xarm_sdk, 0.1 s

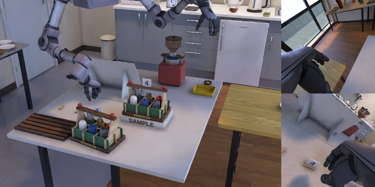R 255 -289 159, 1 0 -100, -20 98 0, 17, tips 15 31 125, 22 63 125, 5 63 126, -11 40 67, -27 38 59. L 573 328 478, -9 -16 -98, -98 16 7, 96, tips 15 12 123, 26 -105 124, 5 -106 125, -16 -106 122, -40 -102 103. Base. Camera 1552 -1240 966, -62 65 -44, 72 69 -1
right.set_servo_cartesian([255.0, -288.6, 159.2, -179.8, 0.6, -168.7])
right.set_gripper_position(154)
right.move_thumb(14.7, 30.7, 124.7)
right.move_index(21.9, 63.0, 125.4)
right.move_middle(5.0, 63.1, 125.7)
right.move_ring(-11.3, 40.0, 66.7)
right.move_little(-27.1, 37.9, 59.4)
left.set_servo_cartesian([572.8, 328.0, 477.7, 176.2, -9.7, -98.7])
left.set_gripper_position(850)
left.move_thumb(15.0, 12.0, 123.1)
left.move_index(25.9, -105.5, 124.4)
left.move_middle(5.0, -106.2, 125.3)
left.move_ring(-16.1, -106.3, 121.7)
left.move_little(-39.7, -102.0, 103.2)
base.move(0.0, 0.0, 0.0)

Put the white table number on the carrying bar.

right.set_servo_cartesian([239.1, -254.5, 127.2, -180.1, 0.2, -162.7])
right.set_gripper_position(155)
right.move_thumb(14.5, 30.5, 124.8)
right.move_index(21.8, 63.2, 125.3)
right.move_middle(5.0, 63.0, 125.7)
right.move_ring(-11.3, 40.0, 65.7)
right.move_little(-27.4, 37.8, 59.5)
left.set_servo_cartesian([572.8, 327.9, 477.5, 176.2, -9.7, -98.7])
